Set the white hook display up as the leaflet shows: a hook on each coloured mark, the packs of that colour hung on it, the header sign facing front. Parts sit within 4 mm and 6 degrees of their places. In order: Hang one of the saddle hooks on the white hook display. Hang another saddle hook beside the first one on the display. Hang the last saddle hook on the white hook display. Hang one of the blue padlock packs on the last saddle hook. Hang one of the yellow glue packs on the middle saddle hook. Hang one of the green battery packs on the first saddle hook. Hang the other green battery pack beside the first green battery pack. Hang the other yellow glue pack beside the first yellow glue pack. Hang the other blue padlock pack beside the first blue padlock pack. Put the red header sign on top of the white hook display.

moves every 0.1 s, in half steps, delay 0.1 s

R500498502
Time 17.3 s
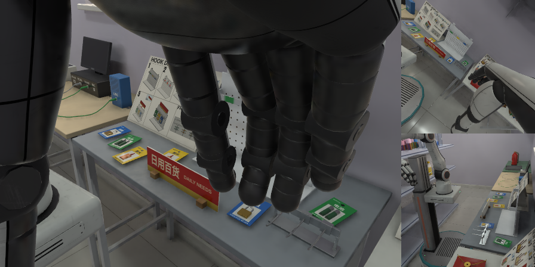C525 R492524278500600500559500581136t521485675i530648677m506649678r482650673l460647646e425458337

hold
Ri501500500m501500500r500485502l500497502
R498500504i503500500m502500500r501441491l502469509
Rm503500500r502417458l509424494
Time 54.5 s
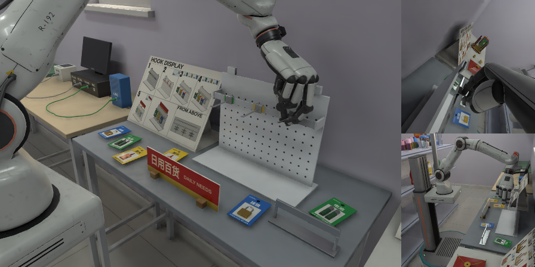C525 R556572436494600494569500428000t521556676i533575678m509577677r486561580l469559572e456475398

R498504498
R498504498502500498500t501508498i499496499m500497499
Rt500503499i500498499m500499499
Rt500499500i500501500m500501500
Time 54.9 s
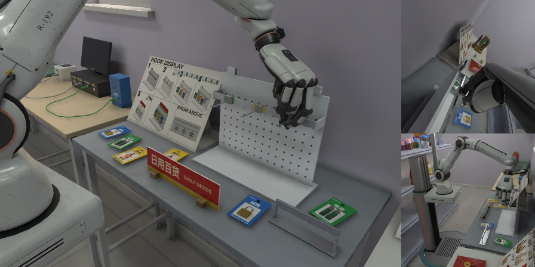C525 R555573436495600496569500428000t521555676i533576678m509577678r486561580l469559572e455474398

Rt500499500m500501500
Rt500498500i500502500m500502500
Rt500498500i500502500m500502500
Rt500495500i500507500m500505500r500499502l500499502
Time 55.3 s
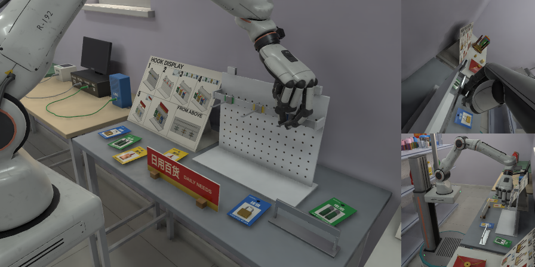C525 R556573436495600496569500428004t521553676i534578678m509580677r486561580l469559572e455474398

Ri500507500m500505500r500500505l500500504
Rr500498505l500499505
Rr500496506l502497508
Rt501499500r500497506l502497505
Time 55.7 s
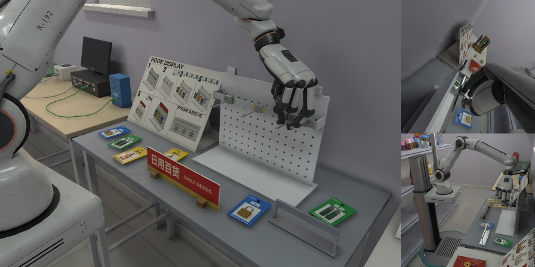C525 R556573436495600496569500428014t521549676i534585678m509585677r486559585l468558577e455474398

Rr500498505l501498504
Rr500500503l500500503
Rr500500503
hold
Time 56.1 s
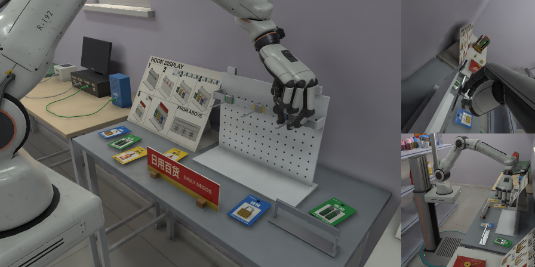C525 R556573436495600496569500428015t521548676i534585678m509585678r486556591l469556584e455474398

R498494498t500497500i500503500m500504500r500501502l501500501
R498470498t500491500i500509500m500509500
R494448500500498500500t500486500i500514500m500514500
R467444509498486498500t500486500i500514500m500513500
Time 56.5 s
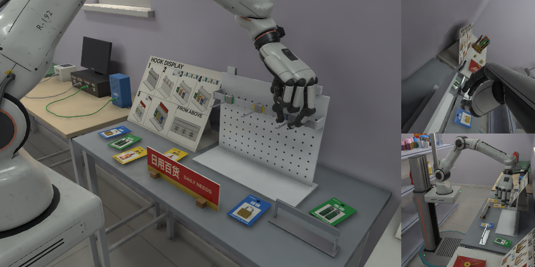C525 R556569436496600496569500428028t521542676i534591678m509592677r486557594l470556585e454473396

R435454517496470496500
R414466525496460494500
R410474528496456494500
R412482533496454494500
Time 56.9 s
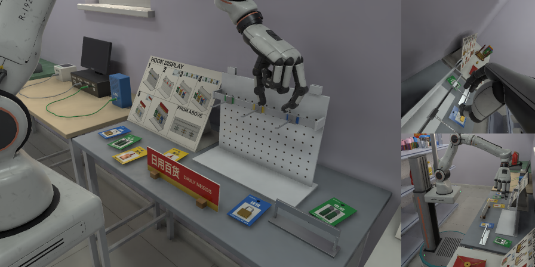C525 R541560440500600493584496446050t521531676i534603678m509602677r486557594l470556585e438462389

R417488537498454494500
R421494539500454494500
R423496540500454494500
R425502542500454496500
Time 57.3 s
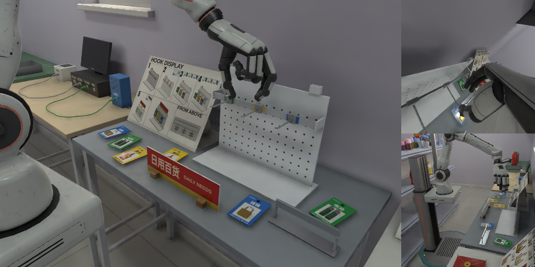C525 R524558449509599492597489480050t521531676i534603678m509602677r486557594l470556585e424456380

R426508546500454496500
R426512548500454496500
R424516552502454498500
R424522552500454498500
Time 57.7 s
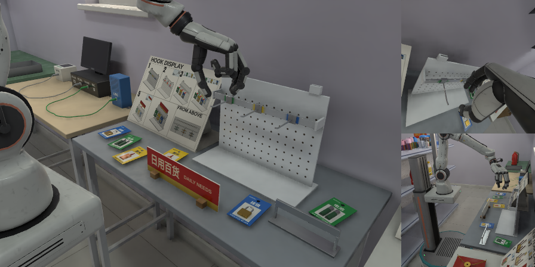C525 R508560460516599494598485516050t521531676i534603678m509602677r486557594l470556585e417454373

R424528552500452500500
R426532554500454500500
R426534554500454500500
R422540555498454502500
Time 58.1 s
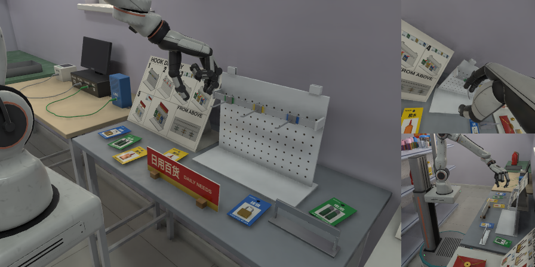C525 R491567472519598499585484549050t521531676i534603678m509602677r486557594l470556585e415454372

R422544555498454504500
R422546555498454504500
R424546552499454506500
R424548550497456506500
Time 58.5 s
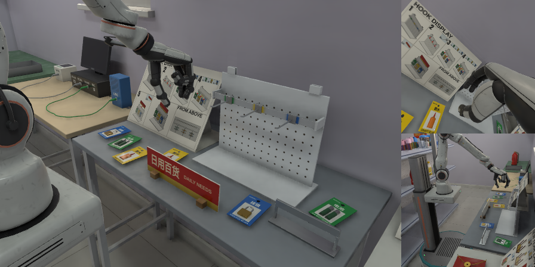C525 R473577485518598502563487577050t521531676i534603678m509602677r486557594l470556585e416455378

R426548548497456506500
R424546550499456506500
R426542548499458508500
R431538544499460508500
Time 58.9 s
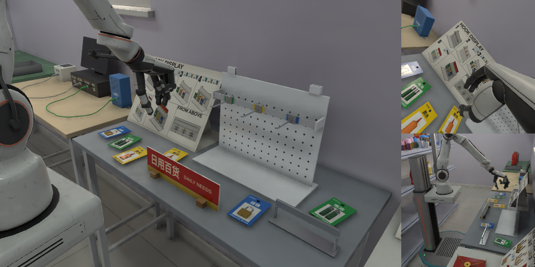C525 R456588496513599504534492594051t521531676i534603678m509602677r486557594l470556585e418458388

R443530539501466508500
R443526539499466508500
R435530541499460508500
R428534548497456508500
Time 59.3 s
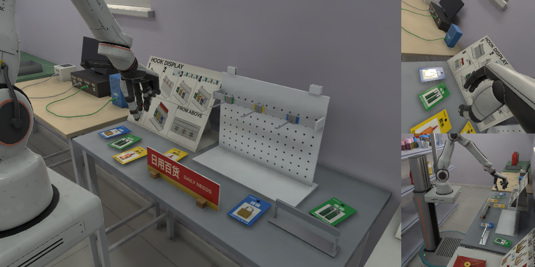C525 R441596504508600505506495600051t521531676i534603678m509602677r486557594l470556585e420462398

R428532548497456508500
R430530548499454506500
R434528546499454506500
R436528545499454506500
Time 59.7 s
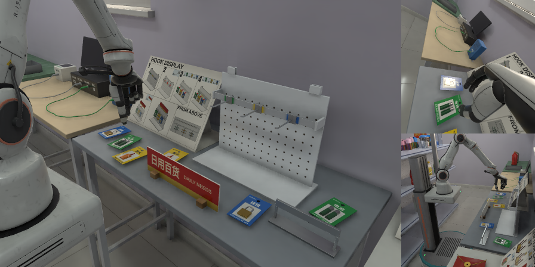C525 R424604514503600502471499596051t521531676i534603678m509602677r486557594l470556585e421469411

R443526543499454506500
R451522540500458504500
R463520535500464502500
R474520526500472502500
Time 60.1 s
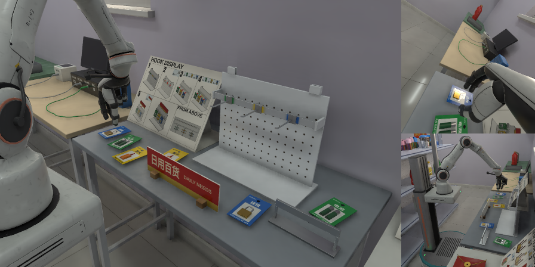C525 R411610523501600500441500581051t521531676i534603678m509602677r486557594l470556585e421479423

R489524515500486502500
R499526506
hold
R502502500
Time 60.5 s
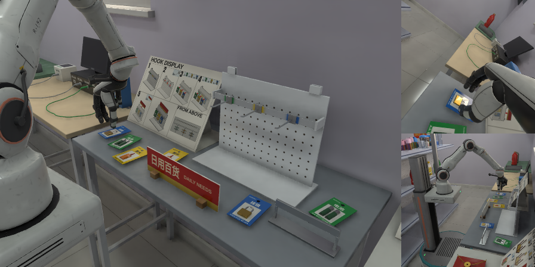C525 R409616526500600499433501574051t521531676i534603678m509602677r486557594l470556585e422483427

R502498498502500500500
hold
hold
hold
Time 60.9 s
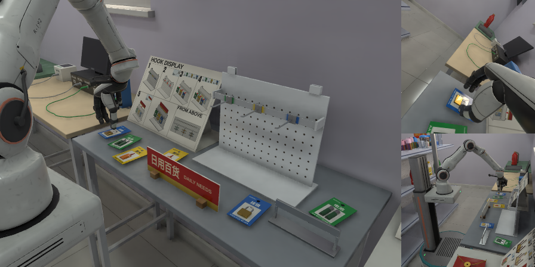C525 R409616526500600500433500574051t521531676i534603678m509602677r486557594l470556585e422483427

hold
R502498498
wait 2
R504500498
R504504498
R506514496
R508522495
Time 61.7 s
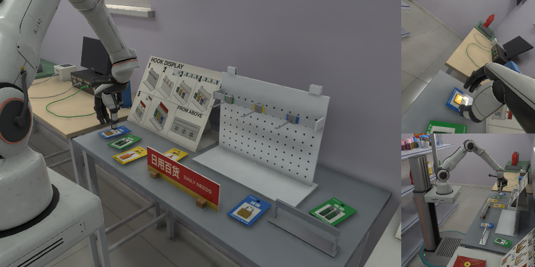C525 R409617526500600500433500574051t521531676i534603678m509602677r486557594l470556585e422484428

R508522497
R504516500
R500510498
hold
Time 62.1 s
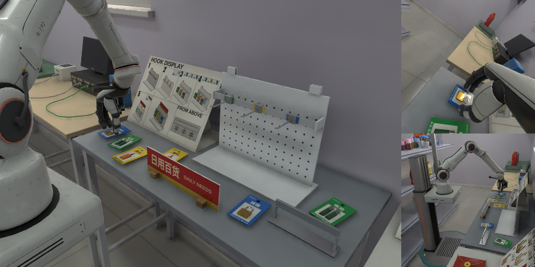C525 R410622526500600499433500574051t521531676i534603678m509602677r486557594l470556585e423487430

hold
Rt500503500i500497500m500498500
Rt500505500i500495500m500496500
Ri500495500m500496500
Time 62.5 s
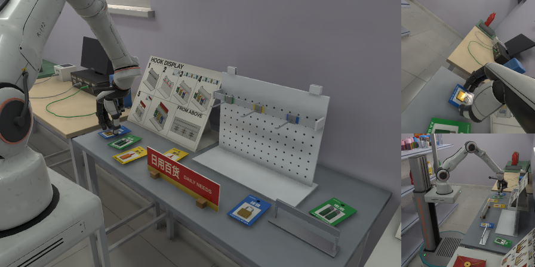C525 R410622526500600500433500574045t521533676i534600678m509600677r486557594l470556585e423487430

Rt500504500i500495500m500496500
Rt500503500i500495500m500496500
Rt500503500i500499500m500496500
Rt500498500i500501500m500496500
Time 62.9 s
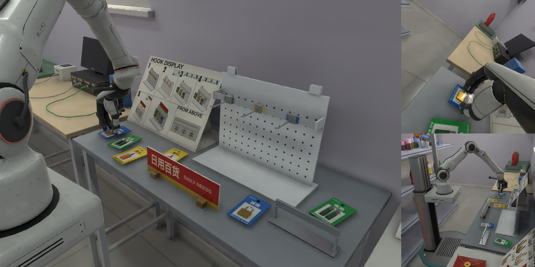C525 R410622526500600500433500574037t521537677i534596678m509595678r486557594l470556585e423487430

Rt500502500i500497500m500499500
Rt500506499i499495499m500499499r500500498l500500498
R502498496t500507499m500499499r500500496l500500496
Ri500496499m500498499r500500496
R500498498t500504499m500498500r500501497l500501497
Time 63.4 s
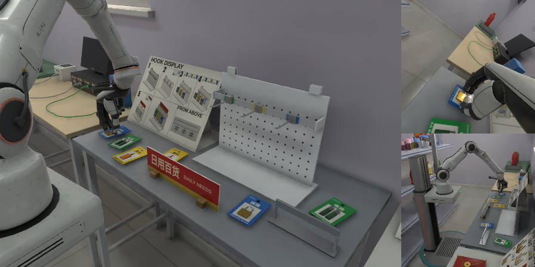C525 R410621526500600500433500574031t521541676i533592678m509594677r486557591l470556582e423486430

R500498498t500504500i500497500r500501497l500501497
Rt500504499i499497499m500497499r500501497
Rt501505499m500497499r500501497l501500498
Rt501506498i500497499m500496499r500501497l501500498
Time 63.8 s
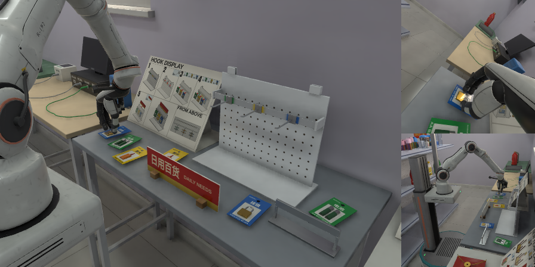C525 R410621526500600500433500574027t521543676i533590677m509593677r486558587l469557579e423486430

R500496498l500501498
Rt501508498i500497500m500495499r499501498l500501498
Rt501509498i499496499r499501498l500501498
R502494498t501510498m500494498r500501498
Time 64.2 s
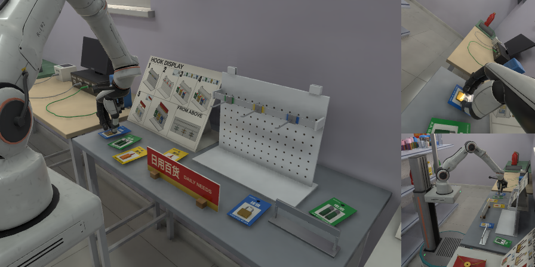C525 R410621526500600500433500574027t521543675i533589677m509593678r486559584l469558576e423486430

Ri499495499r500501498l501500498
Rt502512497r500501498l501501498
Rr500501498l500501498
Rm499493497r500501498
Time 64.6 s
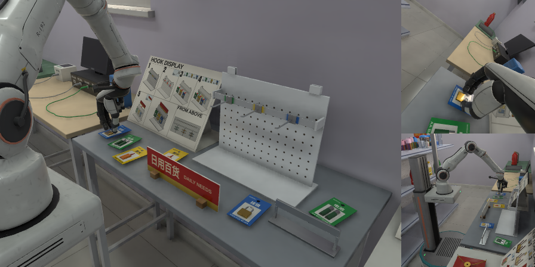C525 R411621526500600500433500574026t520543676i533588677m509593678r486560581l469559573e423486429

R500496496
hold
hold
R502478496502500498500
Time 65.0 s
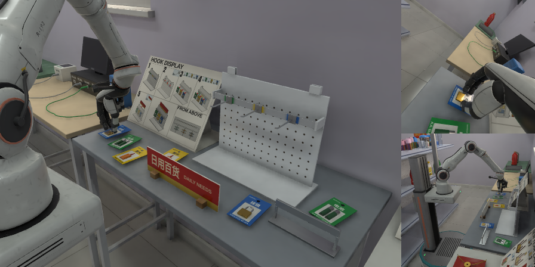C525 R410621526500600500433500574026t521543676i533588677m509593677r486561580l469559573e423486429

R509458491504500496500
R530446473509500493500
R553446456513500489500
R567450442513500487500
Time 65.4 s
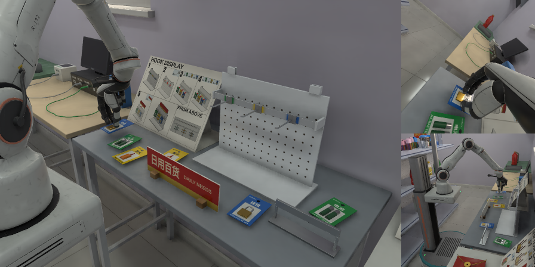C525 R417610521506600507433499574026t521543676i533588677m509593677r486561580l469559573e423476420

R573458438513500487500
R577466433513500485500
R581470431511500485500
R583472431511500485500
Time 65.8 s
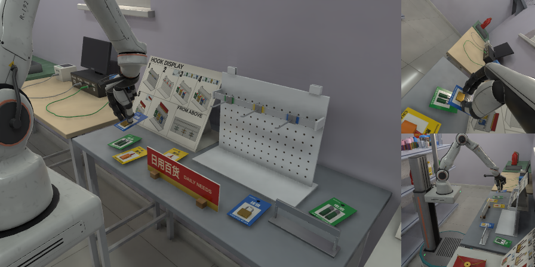C525 R435602508516597518433498574026t521543676i533588677m509593677r486561580l469559573e426466405

R581476431511498485500
R578480429511498485500
R580482427511500485500
R580484427511500487500
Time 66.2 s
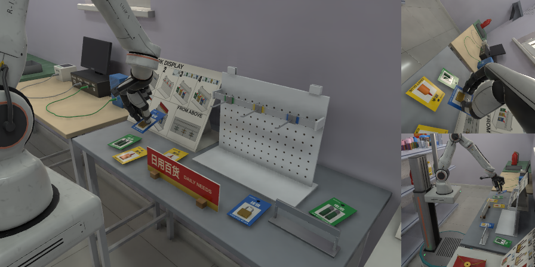C525 R453597493526592528432497574026t521543676i533588677m509593677r486561580l469559573e428461392

R582488427511500485500
R582490427513500485500
R580492425513500485500
R580496423513502483500
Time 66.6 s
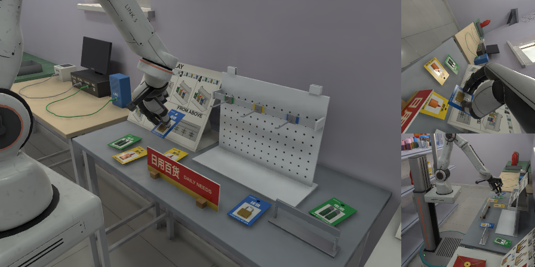C525 R471594478535585538432495573026t521543676i533588677m509593677r486561580l469559573e430458383

R578498423513502483500
R576502421515500483500
R576504421515500483500
R576508419514502481500
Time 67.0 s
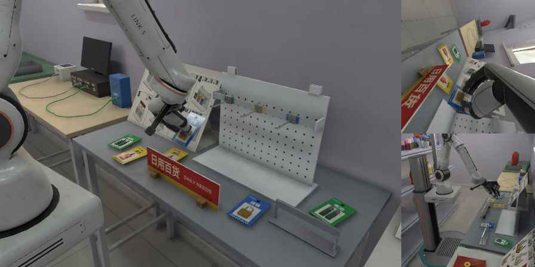C525 R488593461545575549431495572026t521543676i533588677m509593677r486561580l469559573e435458377

R573510418516502479500
R571510414520500478500
R569510412520500476500
R569508414522502474500
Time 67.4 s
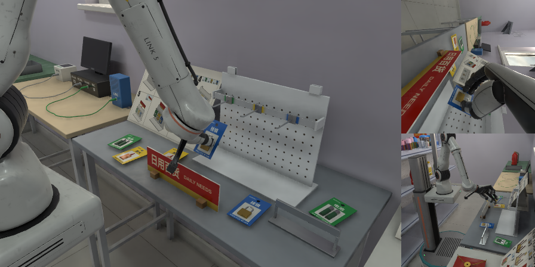C525 R504594443555558560430494571026t521543676i533588677m509593677r486561580l469559573e448462372

R569504416524502474500
R571498418524502474500
R574492420524502474500
R574486424522502476500
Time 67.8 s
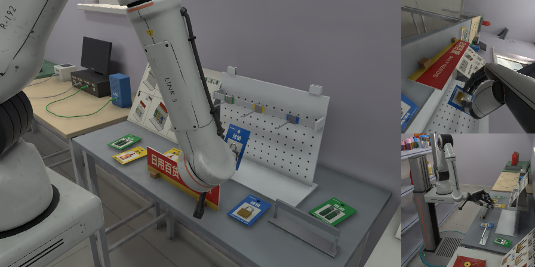C525 R520592426564534568429494570026t521543676i533588677m509593677r486561580l469559573e464472360

R571482432520500478500
R560482449516500481500
R550486468513502485500
R536492495
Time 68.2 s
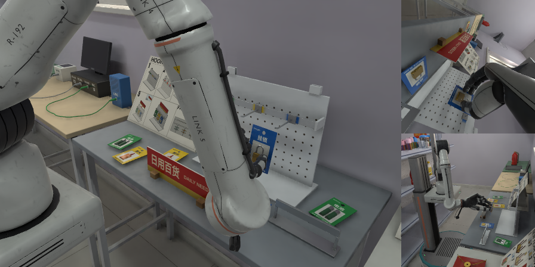C525 R533588414567516572428495569026t521543676i533588677m509593677r486561580l469559573e473479352

R525498514502502498500
R513498515
hold
R498498500
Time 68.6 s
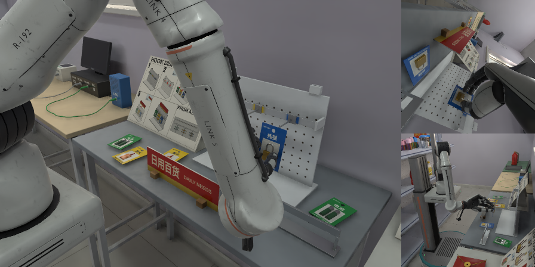C525 R537587416568515572428495569026t521543676i533588677m509593677r486561580l469559573e474481353

hold
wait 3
R496500502
hold
R496498500
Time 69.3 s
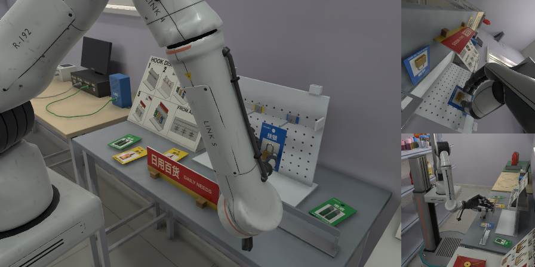C525 R537588416568515572428495569026t521543676i533588677m509593677r486561580l469559573e474481353

hold
hold
R501496508
R503494514498498500500
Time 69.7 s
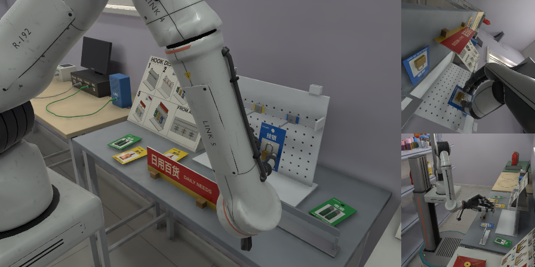C525 R537588416568515572428495570026t521543676i533588677m509593677r486561580l469559573e474481354

R505496514
R507498509
R509498509
R507500509
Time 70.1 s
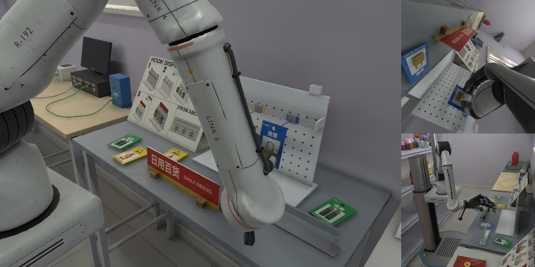C525 R538587419568516572428495569026t521543676i533588677m509593677r486561580l469559573e474481355

R507502509
R509502509
R511504513502500496500
R514506519505500494500
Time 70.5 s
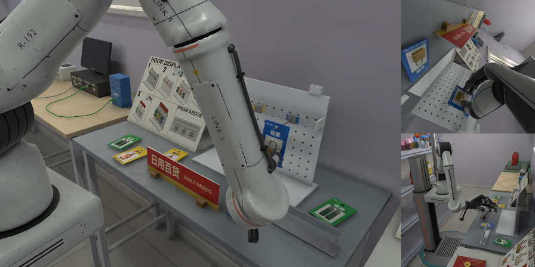C525 R541588422568516572428496569026t521543676i533588677m509593677r486561580l469559573e476482357

R518504523507500493500
R524502526507502493500
R524502528507502493500
R522502526505500494500
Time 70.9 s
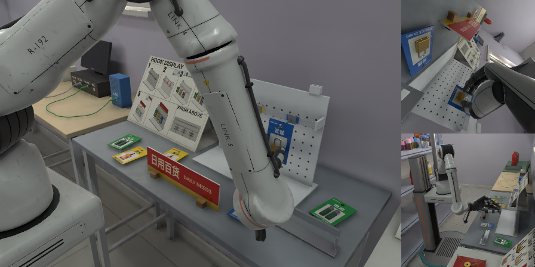C525 R546589427569509572428495569026t521543676i533588677m509593677r486561580l469559573e480488360

R518502523505500494500
R513504517507500493500
R509506511
R504506504
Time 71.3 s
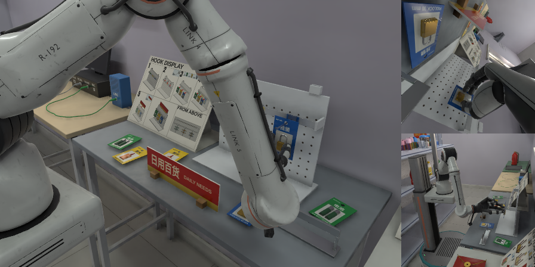C525 R550590432569502573427495569026t521543676i533588677m509593677r486561580l469559573e484492362

Rt502507498i500499499m500497498r500499502l501499502
Rt501497500i501506500m500503500r500496505l502496505
Rt501491501i501511501m500507501r500497511l501497510
Rt500489501i501510501m500507501r500498510
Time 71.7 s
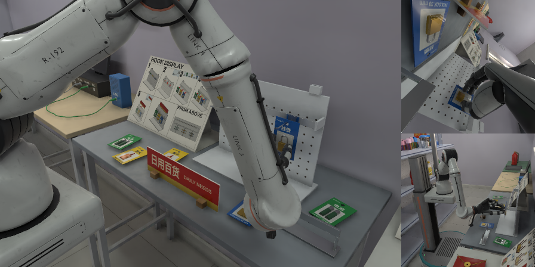C525 R551590432569502573427495569030t521542675i533592677m509594677r486558584l470556577e484493362

R498498500l500500505
Rt500497500i500502500m500501500r500500503l500500502
hold
Rl501500501
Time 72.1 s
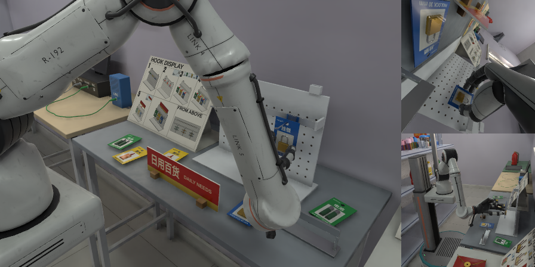C525 R551590432569502573427495569046t521533676i534600678m509600678r486557593l470556584e484493362

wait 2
R478498480t500498500i500502500m500502500
R457498463498500500500
R446498480487498509500m500502500
R447500512475498518500
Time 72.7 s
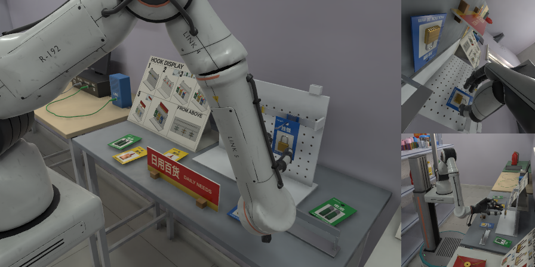C525 R545591427569504573428496569050t521531676i534602678m509602678r486557594l470556584e481488360

R443502533470496523500
R437504537470496525500
R435504538470496525500
R435504540470496525500
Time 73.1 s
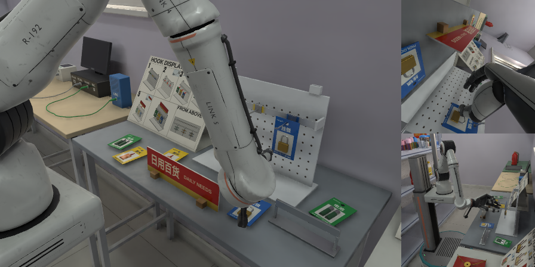C525 R532593434564531570426498568050t521531676i534602678m509603678r486557594l470556584e468475366

R437504541470496525500
R439504541470496525500
R439504541470496525500
R441504541470496525500
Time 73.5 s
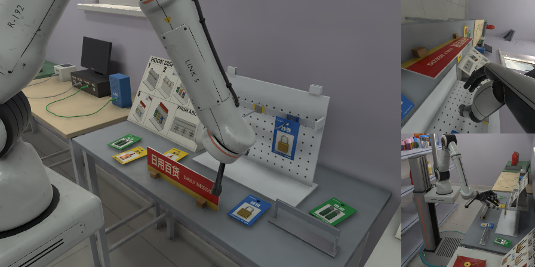C525 R518596443555557561425501566050t521531676i534602678m509603678r486557594l470556584e455466373

R441506541472496524500
R441508541472496524500
R437512543472496524500
R436514547472496524500
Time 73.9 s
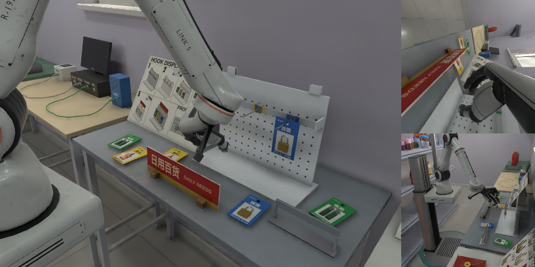C525 R504600451541578547423502564050t521531676i534602678m509603678r486557594l470556584e447463379

R434518548472496524500
R432518550472496524500
R430518550472498524500
R430518550472498524500
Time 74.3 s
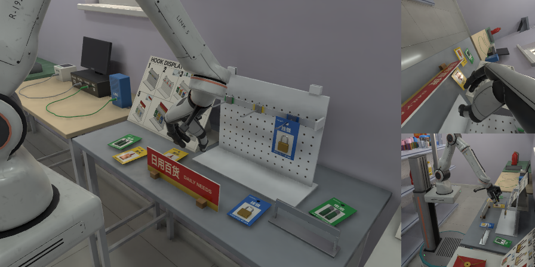C525 R489605462524593528421502562050t521531676i534602678m509603678r486557594l470556584e446465388

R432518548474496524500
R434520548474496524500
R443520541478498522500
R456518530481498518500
